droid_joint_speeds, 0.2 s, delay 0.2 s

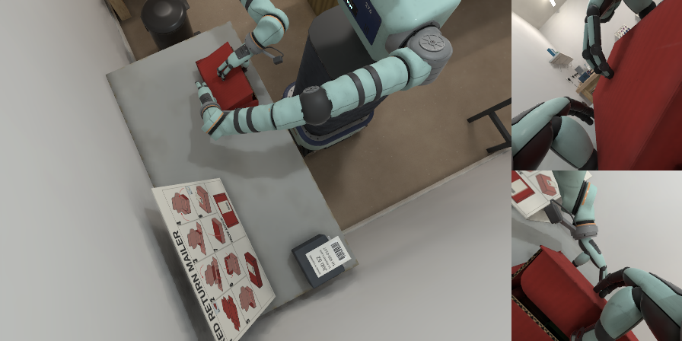R joints 83 43 -72 123 65 -117 134, 516 -50 891, 28 -1 -96, 96 -2 28, 59, tips 13 3 104, 17 74 105, 4 75 105. L joints 104 23 -124 44 6 61 65, 618 -38 840, -7 -34 -94, -6 94 -34, 72, tips 12 3 104, 18 -81 105, 3 -82 105. Torso joints 176. Base. Camera 660 413 1772, -8 -16 -98, -90 44 0

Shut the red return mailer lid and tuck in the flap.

[0.08, 0.02, 0.13, -0.13, 0.58, 0.10, -0.19, 0.25, 0.000, 0.000, 0.000, 0.000, 0.000, 0.000, 0.000, 0.000, 0.000, 0.08, 0.22, 0.03, 0.21, -0.01, -0.09, -0.10, 0.11, 0.000, 0.000, 0.000, 0.000, 0.000, 0.000, 0.000, 0.000, 0.000, 0.000, 0.000, 0.000, 0.00]
